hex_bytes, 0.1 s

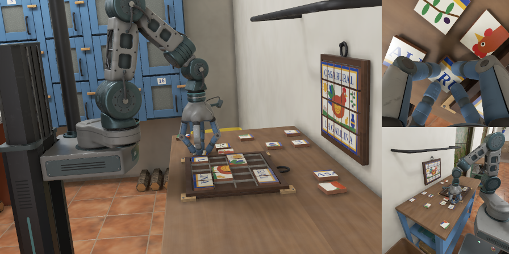R 3 376 1320, 0 100 0, -13 0 -99, 30, tips 0 -23 156, 26 0 157, 0 26 156, -23 0 157. Base. Camera 1224, -2 22 97, 100 8 0

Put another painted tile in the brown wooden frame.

8088097E3800800800E7E8007E780282680080F80082680E7DA80080D800800800
